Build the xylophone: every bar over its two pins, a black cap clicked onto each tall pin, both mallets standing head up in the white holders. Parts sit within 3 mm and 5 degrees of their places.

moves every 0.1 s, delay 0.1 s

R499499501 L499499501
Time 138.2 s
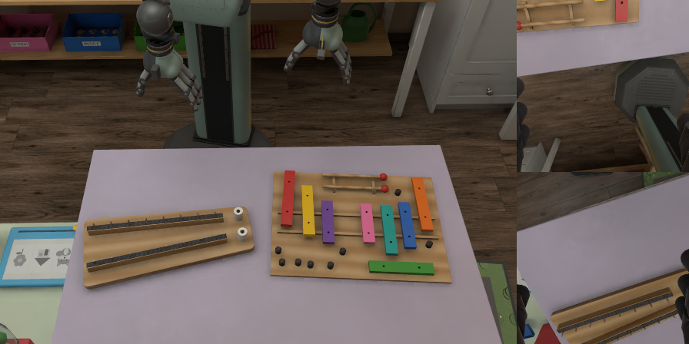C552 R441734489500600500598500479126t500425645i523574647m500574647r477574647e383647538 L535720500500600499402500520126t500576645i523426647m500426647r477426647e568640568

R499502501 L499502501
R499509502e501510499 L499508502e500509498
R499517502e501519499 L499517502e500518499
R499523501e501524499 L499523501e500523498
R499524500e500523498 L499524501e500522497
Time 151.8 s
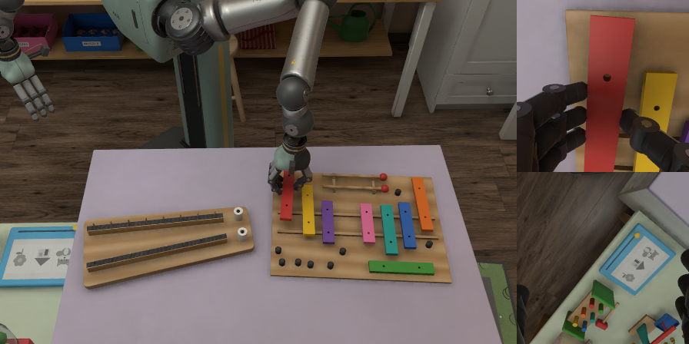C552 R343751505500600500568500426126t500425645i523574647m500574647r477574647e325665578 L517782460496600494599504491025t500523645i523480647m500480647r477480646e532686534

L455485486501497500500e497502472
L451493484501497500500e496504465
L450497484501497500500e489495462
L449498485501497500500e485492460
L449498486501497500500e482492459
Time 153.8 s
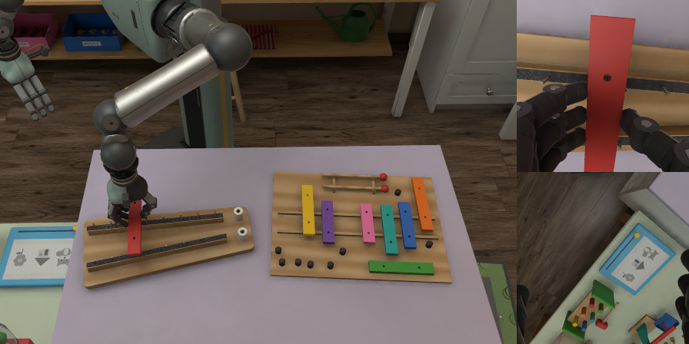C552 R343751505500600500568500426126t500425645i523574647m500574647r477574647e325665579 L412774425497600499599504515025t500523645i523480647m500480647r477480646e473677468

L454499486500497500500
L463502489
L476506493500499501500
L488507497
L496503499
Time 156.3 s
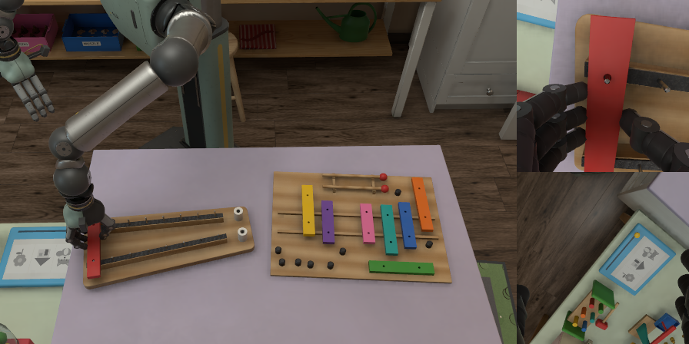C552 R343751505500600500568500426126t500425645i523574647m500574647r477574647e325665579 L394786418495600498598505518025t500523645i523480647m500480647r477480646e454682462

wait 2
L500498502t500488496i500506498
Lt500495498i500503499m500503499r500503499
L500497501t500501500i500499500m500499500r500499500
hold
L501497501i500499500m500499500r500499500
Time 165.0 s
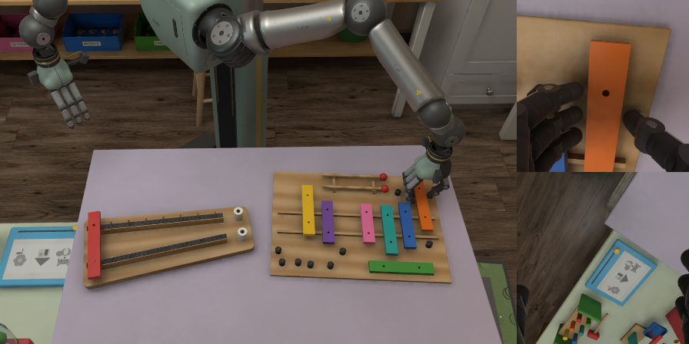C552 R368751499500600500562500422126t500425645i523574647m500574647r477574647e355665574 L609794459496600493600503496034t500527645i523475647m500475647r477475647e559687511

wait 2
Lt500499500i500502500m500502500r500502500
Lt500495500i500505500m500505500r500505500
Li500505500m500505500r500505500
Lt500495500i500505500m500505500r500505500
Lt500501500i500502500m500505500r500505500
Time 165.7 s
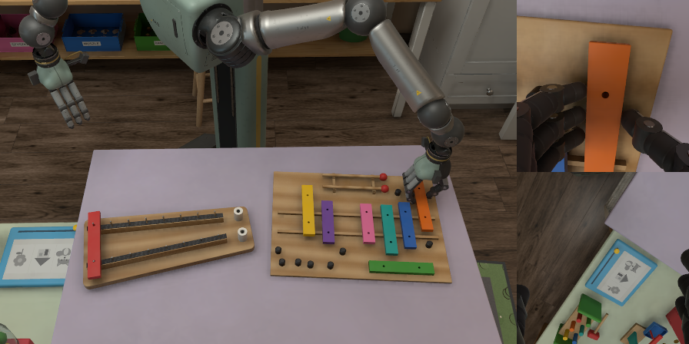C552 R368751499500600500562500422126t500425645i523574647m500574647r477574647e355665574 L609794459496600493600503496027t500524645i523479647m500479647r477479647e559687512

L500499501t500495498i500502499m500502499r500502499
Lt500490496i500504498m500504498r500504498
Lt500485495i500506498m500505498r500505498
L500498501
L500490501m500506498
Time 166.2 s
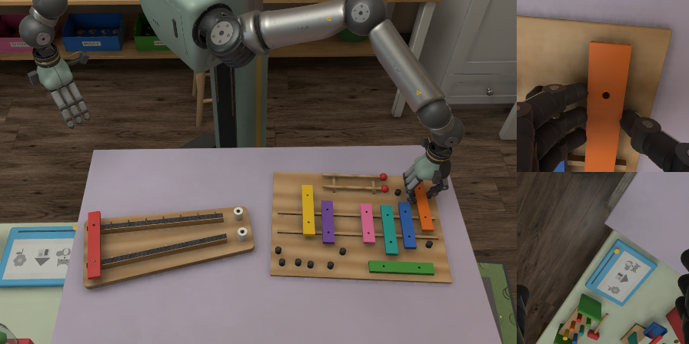C552 R368751499500600500562500422126t500425645i523574647m500574647r477574647e355665574 L609794459496600493600503496025t500523644i523480646m500480646r477480646e559687511

L499480501t500488496r500506498
L496467499
L491460495
L478466485
L465479476500499500500
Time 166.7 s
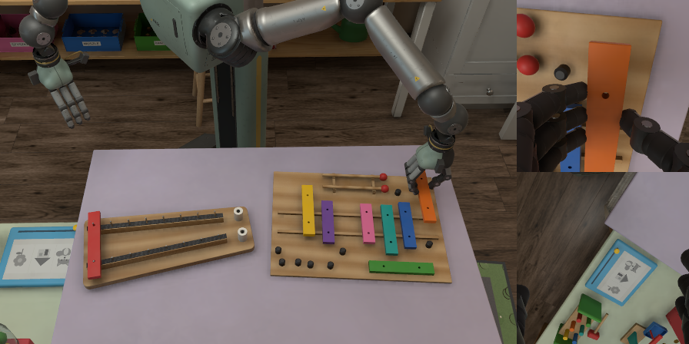C552 R368751500500600500562500422126t500425645i523574647m500574647r477574647e355665574 L605778456497600493600503496025t500523644i523479646m500480646r477480646e554677512

L457491471501498500500
L456497470
L456499470500498501500
L456499470500498501500
L454499471
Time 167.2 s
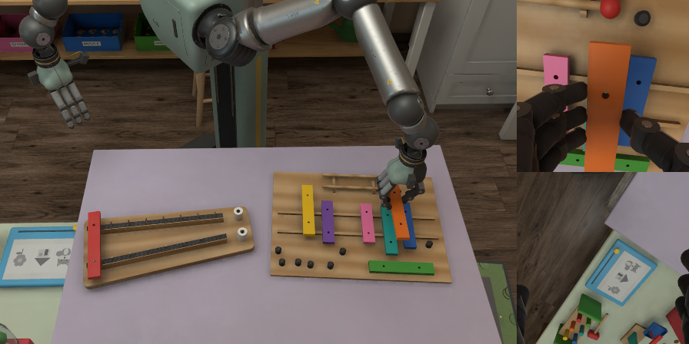C552 R368751499500600500562500422126t500425645i523574647m500574647r477574647e355665574 L579776437497600494600503500025t500523644i523479646m500480646r477480646e551673507

L454499472500499500500
L452498474500498500500
L450499477500498501500
L451499481500498501500
L450499484
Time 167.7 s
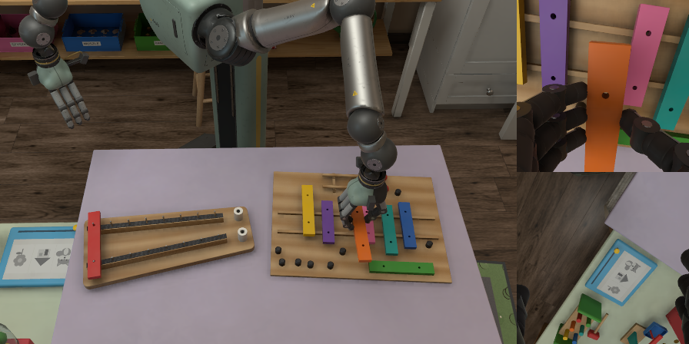C552 R368751499500600500562500422126t500425645i523574647m500574647r477574647e355665574 L552776424497600494600504503025t500523644i523479646m500480646r477480646e548674499

L447498487501499500500
L447498489501498500500
L447499491
L448499493500499501500
L447499496500498501500
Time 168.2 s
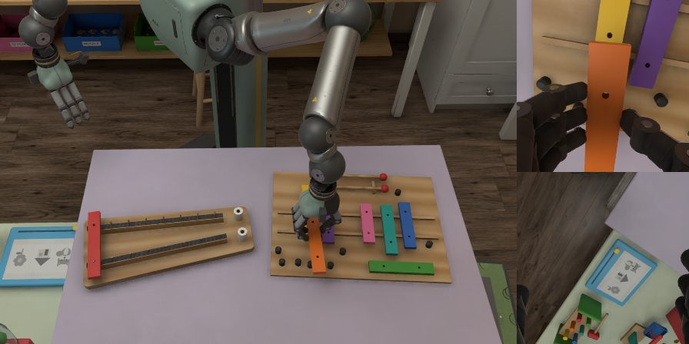C552 R368751499500600500562500422126t500425645i523574647m500574647r477574647e355665574 L526776418497600495600504505025t500523644i523479646m500480646r477480646e545676490

L447498497500498500500
L445498498500498500500
L445499500
L446499502501499501500e485509473
L447499503501498500500
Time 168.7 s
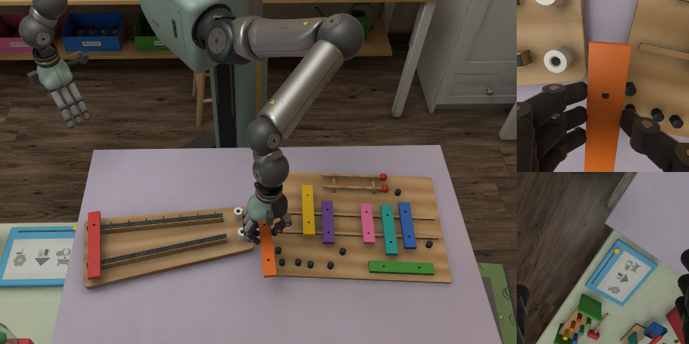C552 R368751499500600500562500422126t500425645i523574647m500574647r477574647e355665574 L493776417497600496600504509025t500523644i523479646m500480646r477480646e540680478

L447498503500498500500e479507473
L447498504e474502474
L447498506500499501500e472504474
L446499506500498501500e470506473
L447499505500498501500e466501476
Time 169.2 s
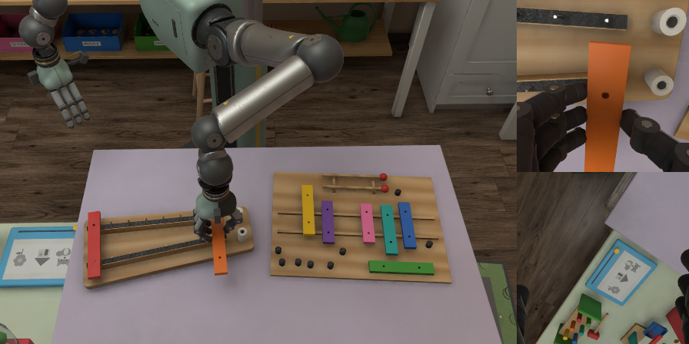C552 R368751499500600500562500422126t500425645i523574647m500574647r477574647e355665574 L467776418497600497599503512025t500523644i523479646m500480646r477480646e526683463

L447498505500498501500
L445497506
L445497506500499501500
L445498506501498501500
L445498506e449492490
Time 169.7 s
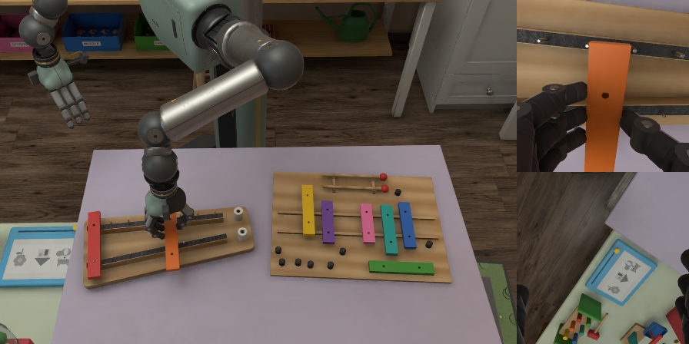C552 R368751499500600500562500422126t500425645i523574647m500574647r477574647e355665574 L434775421497600498599503516025t500523644i523479646m500480646r477480646e502677455

L446499506500499501500e449495492
L448499506500499501500e450497495
L450499505500498501500
L456501505
L468504504
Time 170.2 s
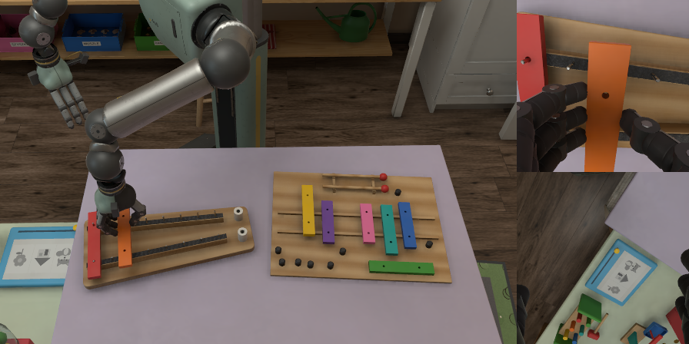C552 R368751499500600500562500422126t500425645i523574647m500574647r477574647e355665574 L407776423496600498598504518025t500523644i523479646m500480646r477480646e477675453

L482507503
L494505501
hold
hold
hold
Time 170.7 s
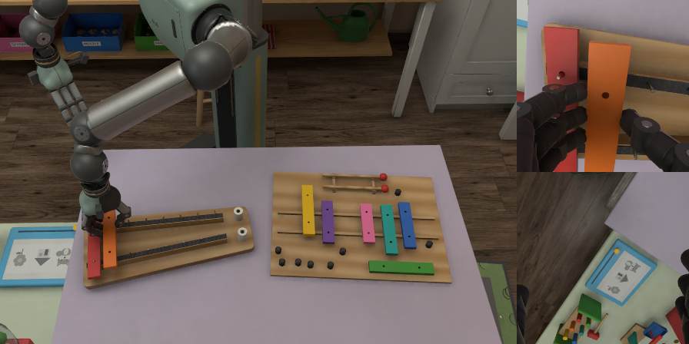C552 R368751499500600500562500422126t500425645i523574647m500574647r477574647e356665574 L405778423496600498598504518025t500523644i523479646m500480646r477480646e472676452

L500499502
L500500502
L500502503499500501500
L500504503
L501504502
L501504501
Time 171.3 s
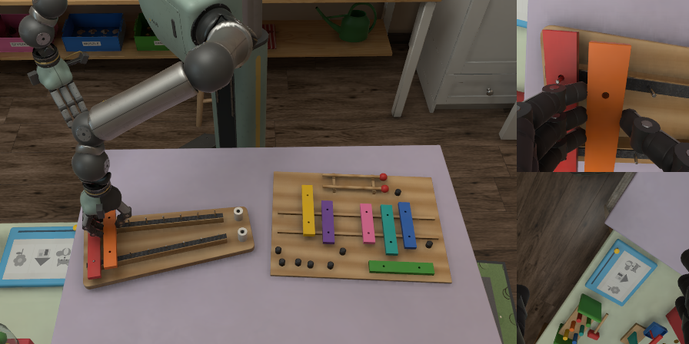C552 R368751499500600500562500422126t500425645i523574647m500574647r477574647e355665574 L404780424495600497598505518025t500523644i523479646m500480646r477480646e473677452

L500504501
L500504501
L500504501
L500505501
L501505501
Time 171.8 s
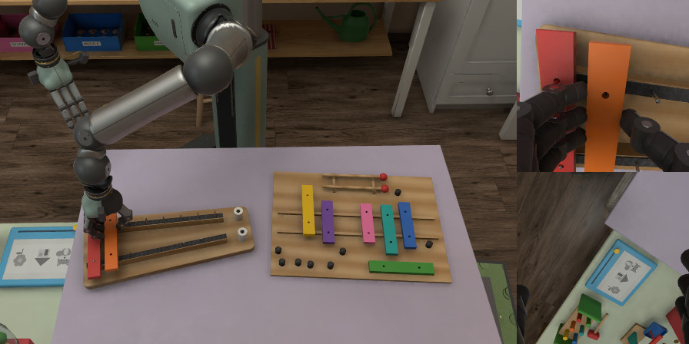C552 R368751499500600500562500422126t500425645i523574647m500574647r477574647e355665574 L404783423495600497598505518025t500523644i523479646m500480646r477480646e472678451

L501504502
L500502502
hold
hold
L500498501t500491498i500505499m500505499r500505499
Lt500497500i500502500m500502500r500502500
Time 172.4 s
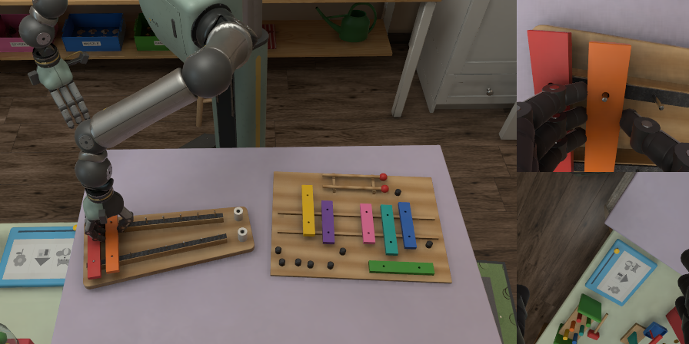C552 R368751499500600500562500422126t500425645i523574647m500574647r477574647e355665574 L404785424495600497598505518025t500523644i523480646m500480646r477480646e472679451

L500497501t500501500i500499500m500499500r500499500
hold
Li500499500m500499500r500499500
L501497501t500500499i500499500m500499500r500499500
L501495501t500503500i500496500m500496500r500497500
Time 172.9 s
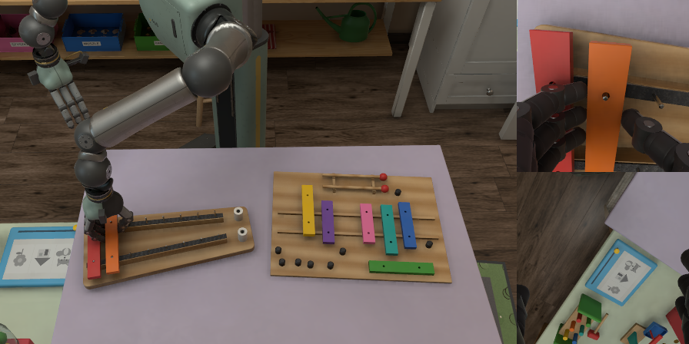C552 R368751499500600500562500422126t500425645i523574647m500574647r477574647e355665574 L404784423495600497598505518029t500525645i523478647m500478647r477478647e472679451

L500494502t500504500r500496500
L501488502i500496500m500496500r500496500
L504481502t500502500r500497500
L519480505
L536485509500501499500
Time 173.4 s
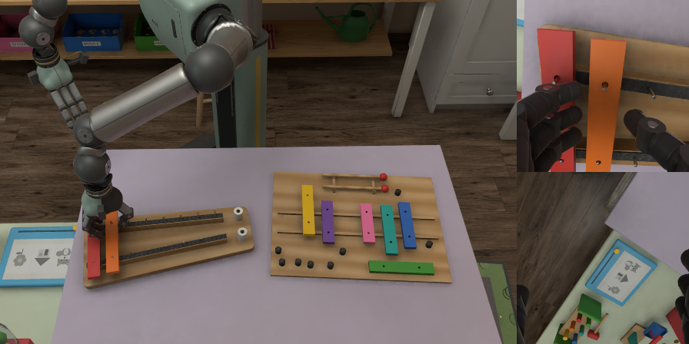C552 R368751499500600500562500422126t500425645i523574647m500574647r477574647e355665574 L406778424495600497598506518036t500528645i523474647m500474647r477474647e477675453

L548491510499502499500
L553496511499503500500
L554498512500503500500
L554498513500503499500
L552498512499503499500
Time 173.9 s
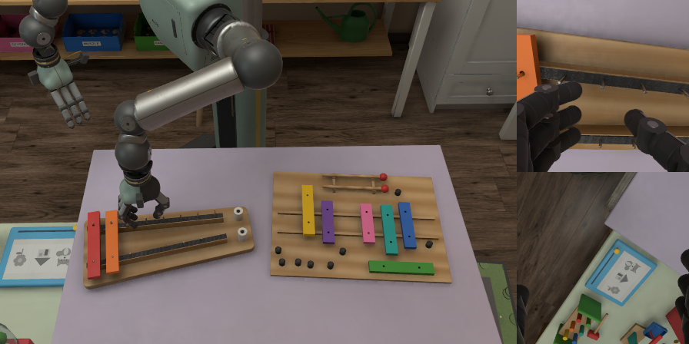C552 R368751499500600500562500422126t500425645i523574647m500574647r477574647e355665574 L436775430495600496599506513037t500528645i523473647m500473647r477473647e506678455

L550498511499502499500
L546499511499502499500
L541499510499502499500e535515515
L539498509499502498500e527493523
L543497509499502498500e525474534
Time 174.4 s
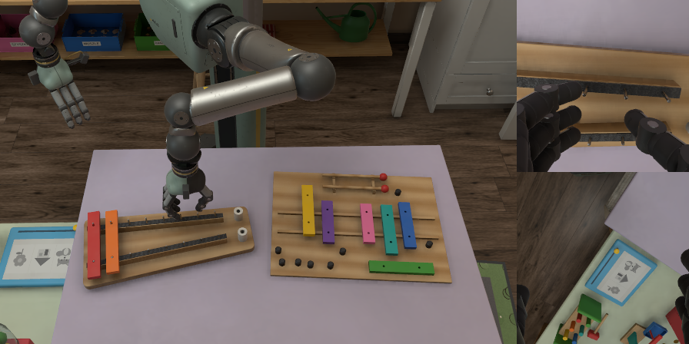C552 R368751499500600500562500422126t500425645i523574647m500574647r477574647e355665574 L460775435495600495599505509037t500528645i523473647m500473647r477473647e530687464

L547498511499502499500e526473540
L553498512499502499500e528477545
L554499512500502500500
L555499512500502500500
L554499512499503499500
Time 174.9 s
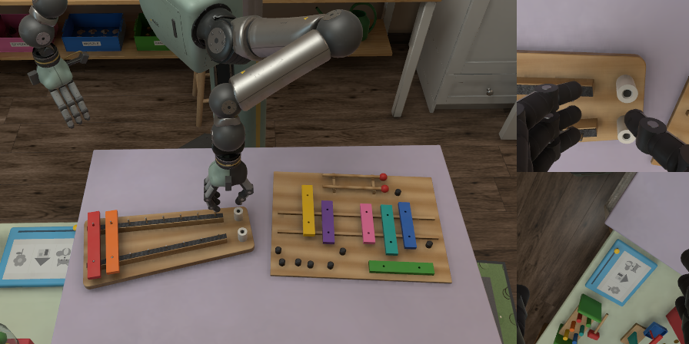C552 R368751499500600500562500422126t500425645i523574647m500574647r477574647e355665574 L484775440495600494600505505037t500528645i523473647m500473647r477473647e544676489

L554498512499503499500e519494545
L554497512499502499500e524510542
L554498511499502500500e524519540
L554499511499503500500e518516538
L551503511499503499500e512511534
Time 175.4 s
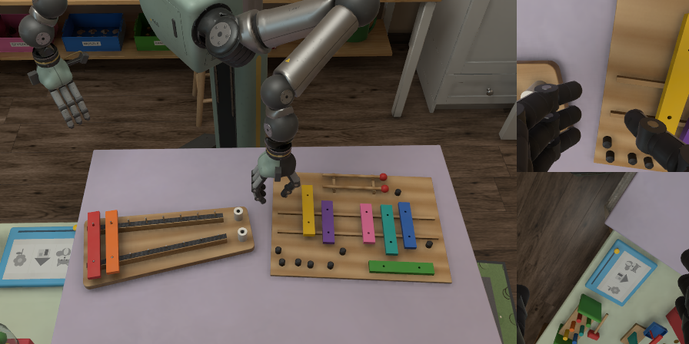C552 R368751499500600500562500422126t500425645i523574647m500574647r477574647e355665574 L514775446495600492600505500037t500528645i523473647m500473647r477473647e556680514

L545508511499502499500e507506526
L530513507e504505513
L516516504
L505512502
hold
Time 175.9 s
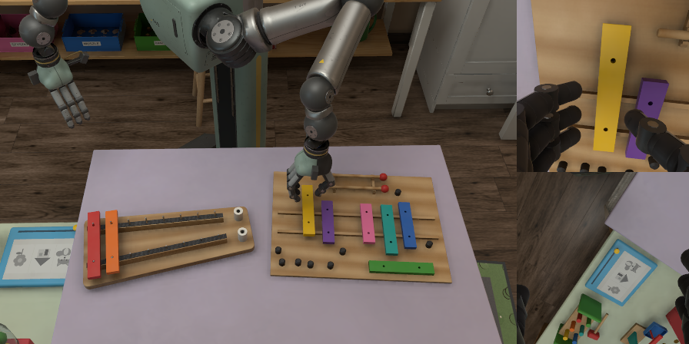C552 R368751499500600500562500422126t500425645i523574647m500574647r477574647e355665574 L531781449496600491600504497037t500528645i523473647m500473647r477473647e559683521

hold
hold
L501508501499501500500i500501500m500501500r500501500
L501518500t500499500
L501522500t500495499i500503499m500503499r500503499
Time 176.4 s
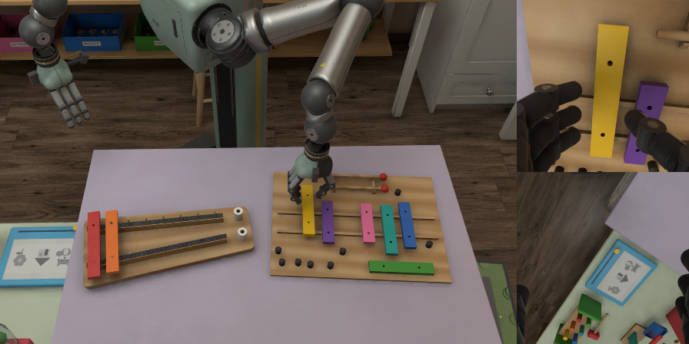C552 R368751499500600500562500422126t500425645i523574647m500574647r477574647e355665574 L531784450496599491600504496037t500528645i523474647m500474647r477474647e559685520

L501520500t500499500i500501500m500501500r500501500
L500515500t500496499i500503499m500503499r500503499
L500510501499500499500t500501500i500500501m500500501r500500501
L500505501
Lt500501501i500499500m500499500r500499500
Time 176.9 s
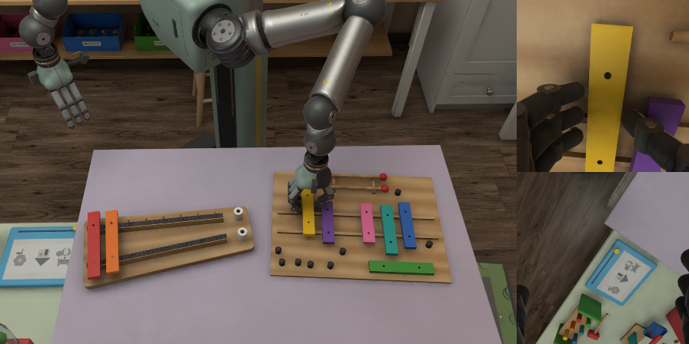C552 R368751499500600500562500422126t500425645i523574647m500574647r477574647e355665574 L531793449497599490600503496033t500526644i523475647m500475647r477475647e560688517

Lt500501501
hold
Lt500499500i500502500m500502500r500502500
Lt500495500i500504500m500504500r500504500
Li500504500m500504500r500504500
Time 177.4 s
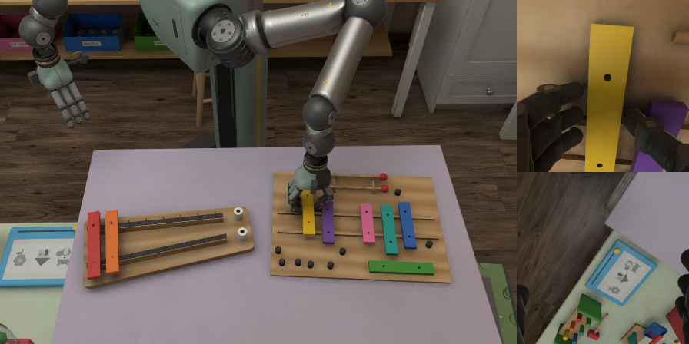C552 R368751499500600500562500422126t500425645i523574647m500574647r477574647e355665574 L531793449497599490600503496030t500525645i523477646m500478646r477477646e560688517

Lt500495500i500505500m500505500r500505500
Lt500501500i500505500m500505500r500505500
Lt500497499i500501500m500501500r500501500
Lt500491497i500502499m500502499r500502499
Lt500485495i500503498m500503498r500503498
L500498501i500505498m500505498r500505498
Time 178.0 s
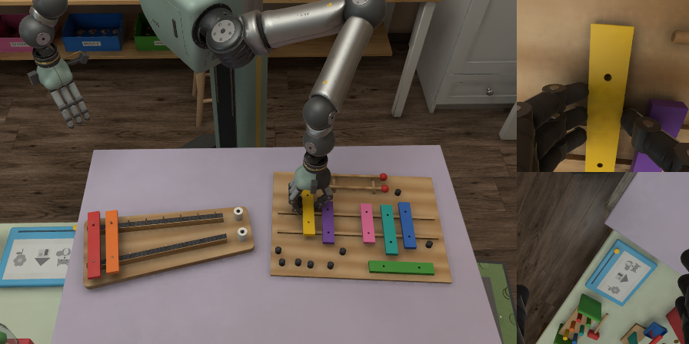C552 R368751499500600500562500422126t500425645i523574647m500574647r477574647e355665574 L531793449497599490600503496026t500523645i523479647m500479647r477479647e560688517

L500491501t500487496i500507498m500507498r500507498
L500481501
L496469501
L489462499e495488504
L474468495501499500500
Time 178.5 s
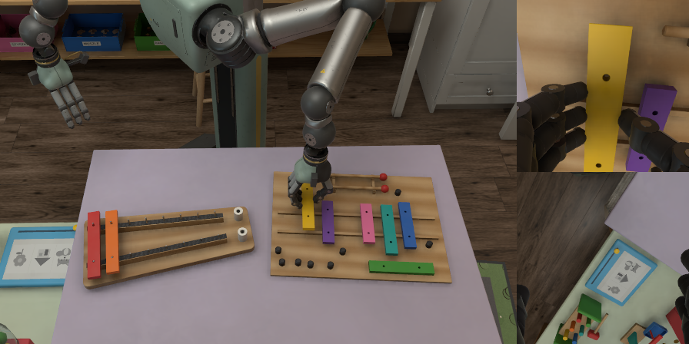C552 R368751500500600500562500422126t500425645i523574647m500574647r477574647e355665574 L528779448497599490600503497025t500522645i523479646m500479646r477479646e559683520

L460481492501498500500
L451491489501497500500
L449496489502497501500
L449498489502497501500
L450498490501497500500e483503453
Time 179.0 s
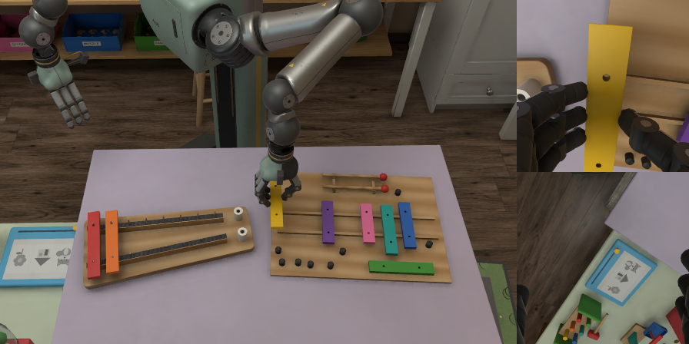C552 R368751499500600500562500422126t500425645i523574647m500574647r477574647e356665574 L504776442497600493600504502025t500522645i523479646m500479646r477479646e554683500

L449498490501497500500e478500452
L448498490501497500500e473498453
L449499490e471499456
L452499490500498501500e468498461
L454498490501497501500e469504462
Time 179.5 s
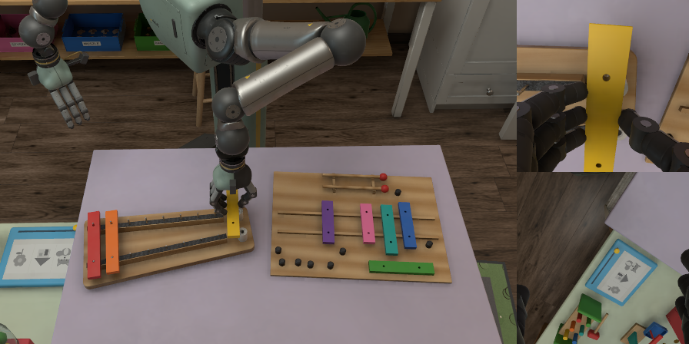C552 R368751499500600500562500422126t500425645i523574647m500574647r477574647e355665574 L476776436497600494600503507025t500522645i523479646m500479646r477479646e539682476

L455497490501497501500e469512462
L456498491500498501500e469512466
L459498491500498501500e465499474
L460497491500497501500e458481483
L455497491501497500500e450474486
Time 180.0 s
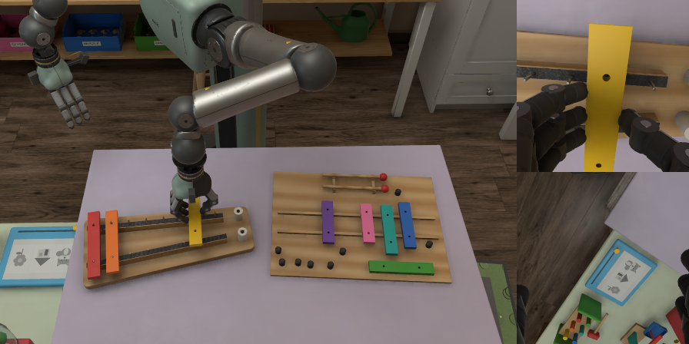C552 R368751499500600500562500422126t500425645i523574647m500574647r477574647e355665574 L451775429497600496599504513025t500522645i523479646m500479646r477479646e521681460

L451498491501498500500e447481486
L448498489501498501500e448490486
L449498489501498501500
L452499490501498501500
L456501492500498501500
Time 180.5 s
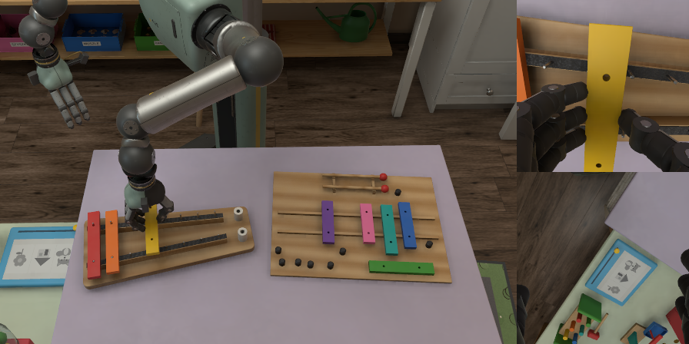C552 R368751499500600500562500422126t500425645i523574647m500574647r477574647e356665574 L423775423497600498599503517025t500522645i523479646m500479646r477479646e492674454

L468504494500498501500
L482507497
L493505499
hold
hold
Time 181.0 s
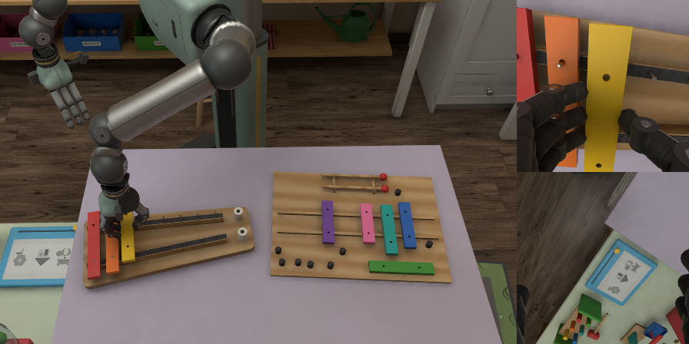C552 R368751499500600500562500422126t500425645i523574647m500574647r477574647e356665574 L416778422496600498598504518025t500522645i523479646m500479646r477479646e482675453

hold
hold
L501501500499500501500
L501503500
L501504500500500501500
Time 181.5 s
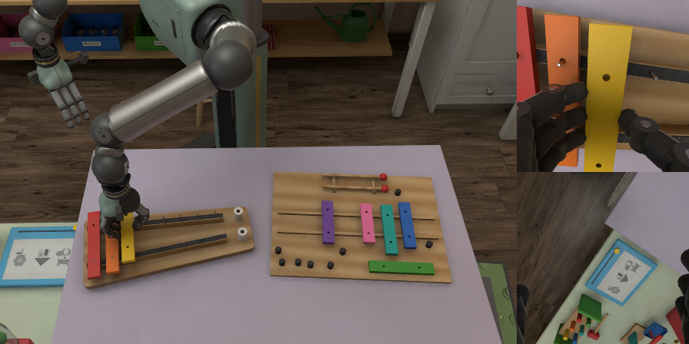C552 R368751499500600500562500422126t500425645i523574647m500574647r477574647e356665574 L416779421495600498598505518025t500522645i523479646m500479646r477479646e483676453

L501504501
L501505502
L501505502
L500504501
L500504501
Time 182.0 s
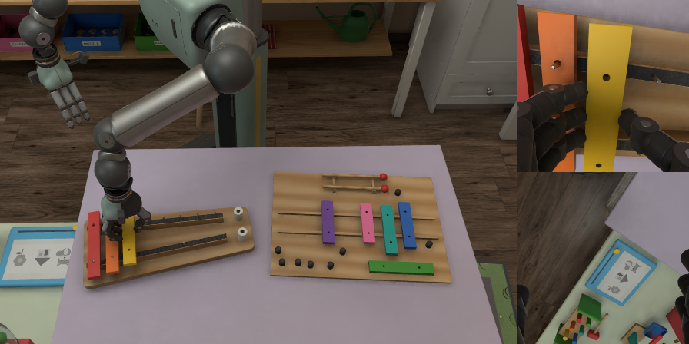C552 R368751499500600500562500422126t500425645i523574647m500574647r477574647e356665574 L416782421495600498598505518025t500522645i523479646m500479646r477479646e483677452

L500504501
L500504502
L501505502
L501503502
hold
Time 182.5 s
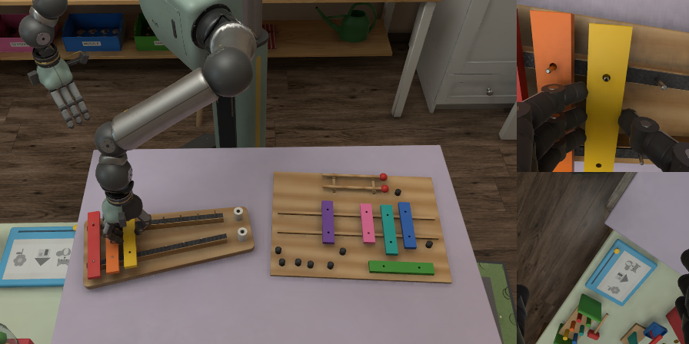C552 R368751499500600500562500422126t500425645i523574647m500574647r477574647e356665574 L416785421495600498598505518025t500522645i523479646m500479646r477479646e482678451

L500499501
hold
Lt500489497
Lt500495498i500503499m500503499r500503499
L500498501t500500499i500499500m500499500r500499500
L500497501t500501500
Li500499500m500499500r500499500
